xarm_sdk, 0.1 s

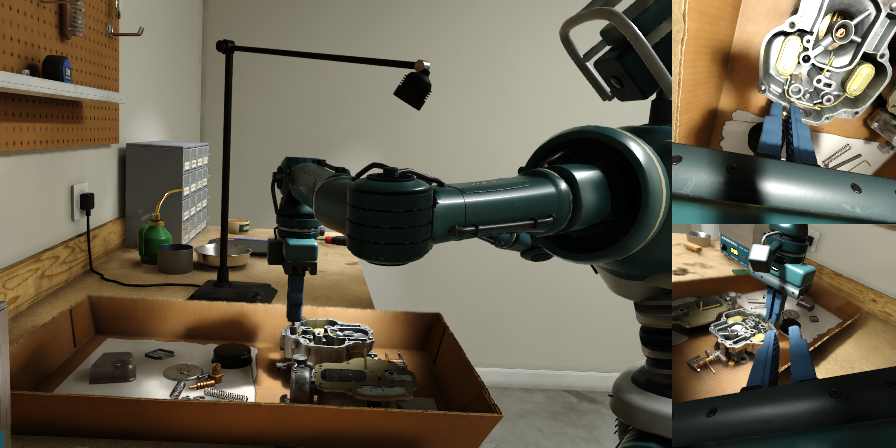R 409 217 178, 6 98 -21, 91 4 42, 12. L 406 396 87, 0 0 -100, -80 60 0, 6. Camera -231 1007 368, 67 -73 -16, -73 -68 6
right.set_servo_cartesian([408.8, 217.2, 178.1, 116.6, -61.8, 152.7])
right.set_gripper_position(95)
left.set_servo_cartesian([405.9, 396.3, 87.0, 180.0, 0.3, -126.8])
left.set_gripper_position(50)

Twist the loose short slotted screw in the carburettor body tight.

right.set_servo_cartesian([408.8, 217.2, 178.0, 116.5, -61.8, 152.7])
left.set_servo_cartesian([406.0, 396.2, 87.1, 179.7, 0.2, -154.0])
left.set_gripper_position(41)
